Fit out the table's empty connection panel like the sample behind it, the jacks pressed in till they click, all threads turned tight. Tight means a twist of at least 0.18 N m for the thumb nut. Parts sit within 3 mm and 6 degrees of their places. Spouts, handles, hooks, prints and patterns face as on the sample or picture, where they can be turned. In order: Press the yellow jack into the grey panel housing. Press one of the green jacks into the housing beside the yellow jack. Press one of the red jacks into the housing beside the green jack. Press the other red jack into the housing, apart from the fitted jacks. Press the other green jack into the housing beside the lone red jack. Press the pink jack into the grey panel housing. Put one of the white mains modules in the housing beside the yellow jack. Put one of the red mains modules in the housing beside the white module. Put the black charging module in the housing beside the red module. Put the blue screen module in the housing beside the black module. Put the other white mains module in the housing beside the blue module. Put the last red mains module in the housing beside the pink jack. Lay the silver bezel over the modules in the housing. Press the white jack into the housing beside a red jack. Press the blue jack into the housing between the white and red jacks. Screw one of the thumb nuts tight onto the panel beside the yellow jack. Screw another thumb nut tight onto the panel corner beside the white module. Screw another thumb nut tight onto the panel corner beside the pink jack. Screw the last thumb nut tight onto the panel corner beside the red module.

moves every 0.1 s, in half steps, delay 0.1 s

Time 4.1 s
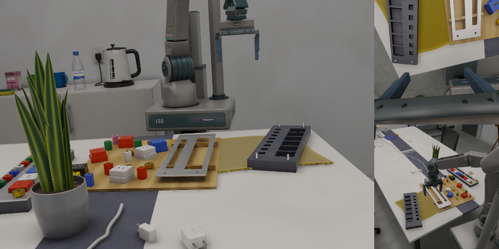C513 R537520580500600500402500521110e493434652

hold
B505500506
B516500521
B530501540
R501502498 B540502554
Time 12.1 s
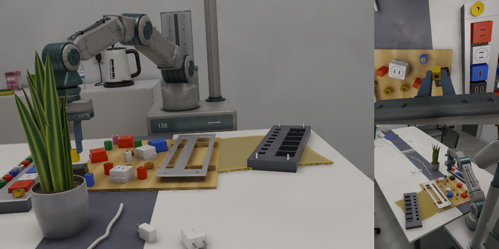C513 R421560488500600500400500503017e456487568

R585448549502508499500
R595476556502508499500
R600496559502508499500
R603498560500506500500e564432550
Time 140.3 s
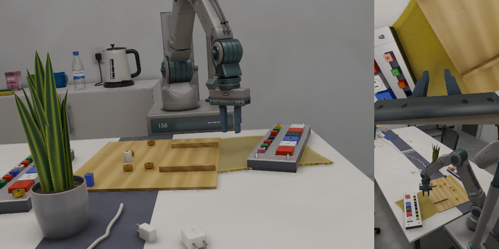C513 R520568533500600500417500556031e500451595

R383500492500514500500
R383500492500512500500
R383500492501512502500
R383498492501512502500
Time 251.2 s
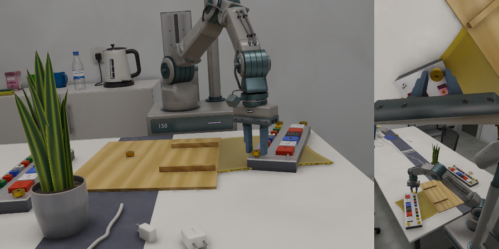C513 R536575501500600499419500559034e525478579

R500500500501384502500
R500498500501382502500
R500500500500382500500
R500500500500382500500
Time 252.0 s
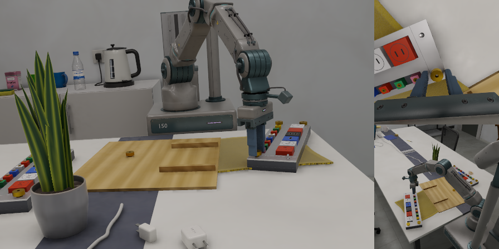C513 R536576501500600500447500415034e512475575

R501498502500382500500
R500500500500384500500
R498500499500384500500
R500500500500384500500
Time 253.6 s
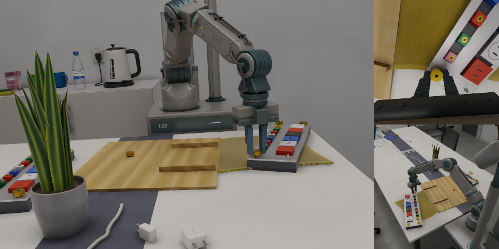C513 R536576501499600500597501524025e494479568

R500500500500616500500
R500500500500618500500
R500500500500618500500
R500500500500618500500
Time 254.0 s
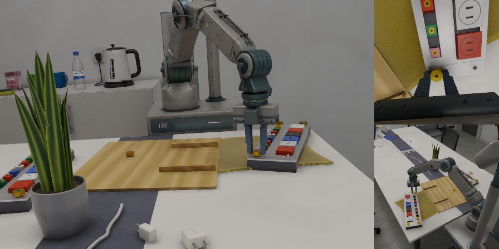C513 R536576501500600500585501447025e500477570

R500500500500616500500
R500500500500616500500
R500500500500618500500
R498500501500618500500
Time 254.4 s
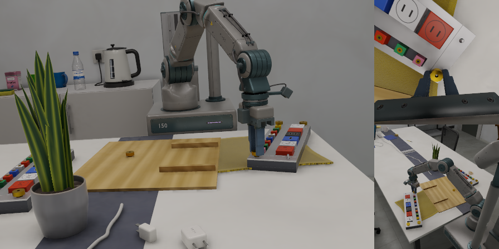C513 R536576501500600500519500402025e506476572

R498500501500618500500
R498500501500616500500
R498500501500616500500e539502514
R498500501500618500500
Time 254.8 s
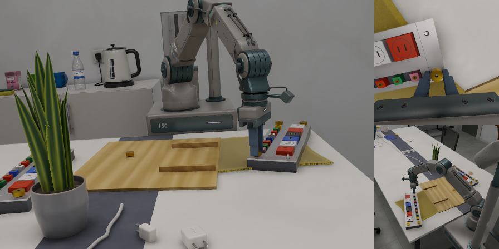C513 R536576501500600500441500420025e512475574

R498500501500618500500
R498500501500618500500
R499500502500616500500
R499500502500618500500
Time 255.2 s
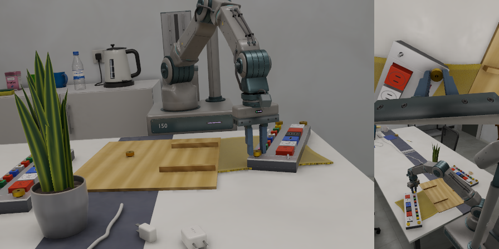C513 R536576500500600500401500490025e519476577

R499500502500618500500
R499500502500618500500
R499500502500616500500
R499500502500616500500
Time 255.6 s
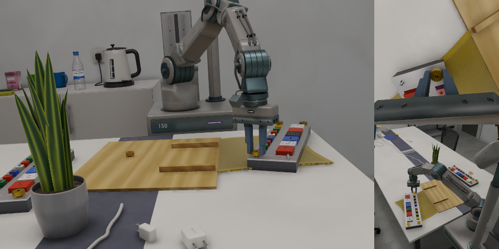C513 R536575501500600500425500566025e525478579

R501500502500618500500
R501500502500618500500
R501500502500618500500e534518509
R500500500500616500500
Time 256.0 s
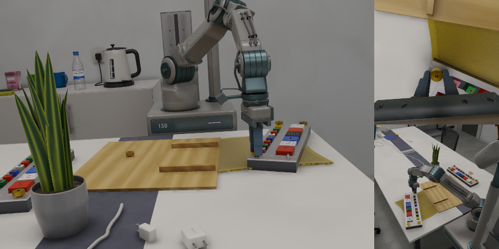C513 R536575501500600500498500600025e531480581

R500500500500616500500
R500500500500618500500
R500500500500618500500
R500500500500610500510
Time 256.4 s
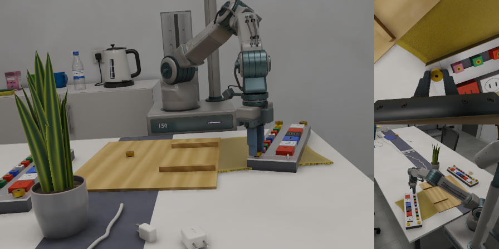C513 R536575501499600500572501569025e537484583

R500500500500572500509
hold
hold
R500502500500492500500
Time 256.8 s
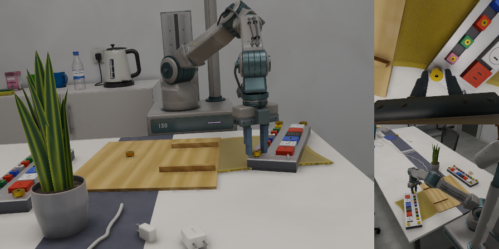C513 R536575501500600500594500533034e540486583

R500500500500454500500e496496499
R498500501500412500500
R498498501500388500500
R498498501500382500500
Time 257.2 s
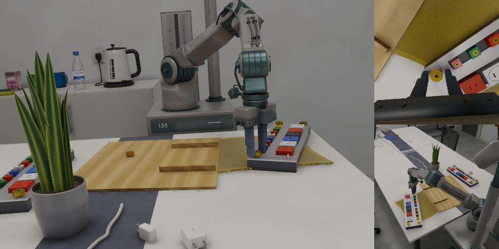C513 R536576501499600500573501568034e539485583

R500498500500382500500
R500500500500382500500
R500500500500382500500
R500500500500382500500e475488493
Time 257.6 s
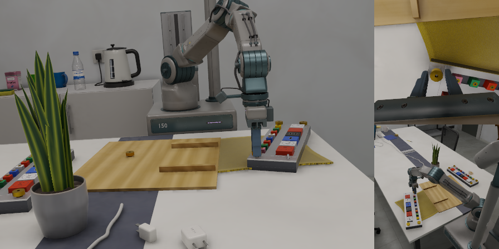C513 R536576501499600500499500600034e533481581

R500500500500384500500
R500500500502384499500
R500498500500382500500
R499498498500382500500
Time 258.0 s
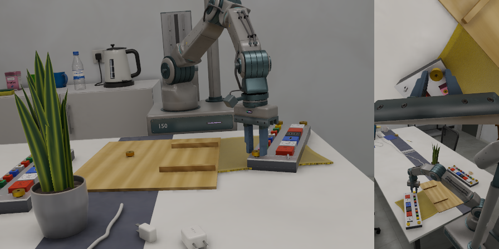C513 R536576501500600500426500568034e527479580

R500500500500382500500
R500500500500384500500
R500500500500384500500
R500500500500382500500
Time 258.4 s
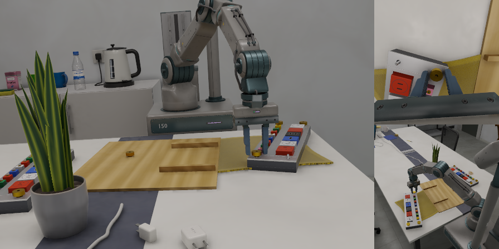C513 R536576501500600500400500492034e520476577

R500500500500382500500e474496491
R500500500500382500500
R501500502500384500500
R500500500500384500500
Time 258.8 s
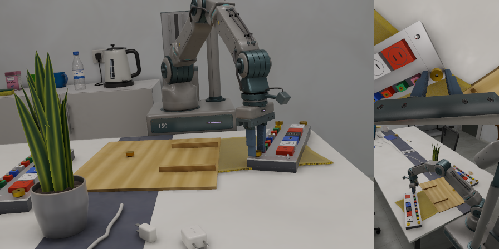C513 R536576501500600500439500421034e514475575

R498498501500382500500
R500500500500382500500
R500500500500384500500
R500500500500384500500
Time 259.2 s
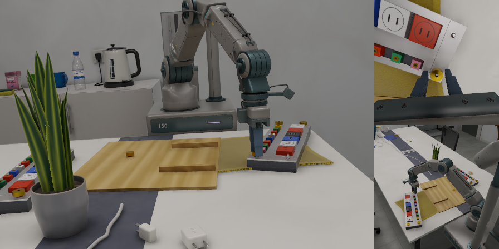C513 R536576501500600500517500401034e508476573

R501500502500382500500
R498500501500382500500
R500500500500382500500
R500500500500384500500
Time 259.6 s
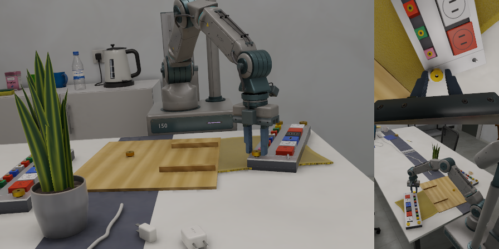C513 R536576501500600500584501446034e501477570

R500500500500384500500e475506493
R498500501500390500467
R500500500500428500500
R500500500500470500500
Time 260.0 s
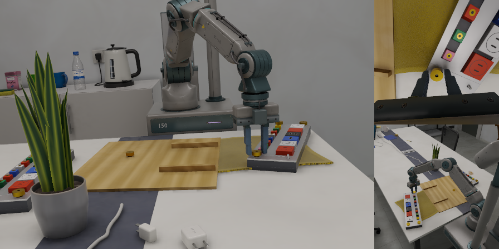C513 R536576501499600500598501521025e496478568

hold
hold
hold
R500500500500546500500
R500502500500592500500
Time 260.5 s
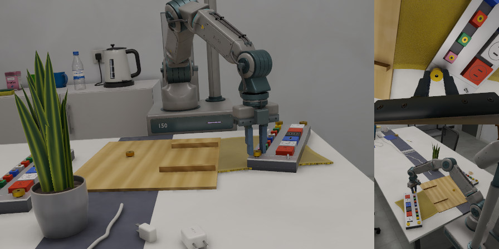C513 R536576501499600500597501526025e495479568

R500502500500616500500
R500502500500618500500
R500502500500618500500
R500502500500618500500
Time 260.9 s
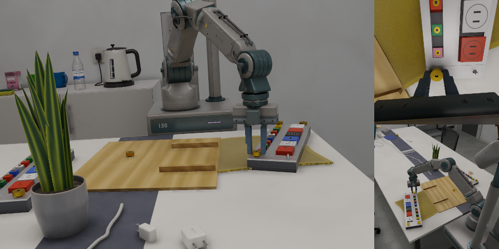C513 R536576501499600500590501456025e500477570

R500502500500618500500
R500502500498618501500
R500502500498618501500
R500502500500616500500e537496514
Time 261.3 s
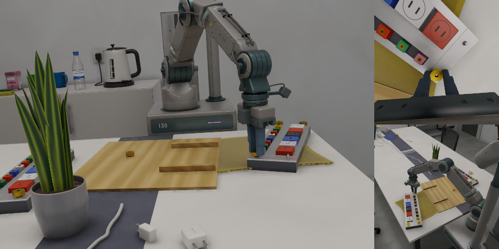C513 R536576501500600500529501404025e506476572

R500502500500616500500
R498502501498618501500
R498502501500618500500
R498502501500618500500
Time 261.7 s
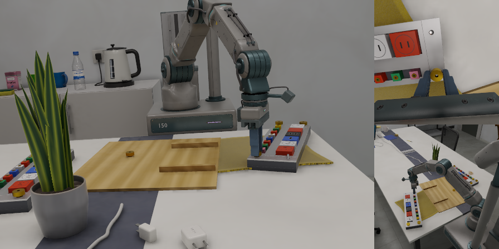C513 R536576501500600500449500414025e513475575

R498502501500616500500
R498502501500618500500
R498502501501618502500
R498502501500618500500
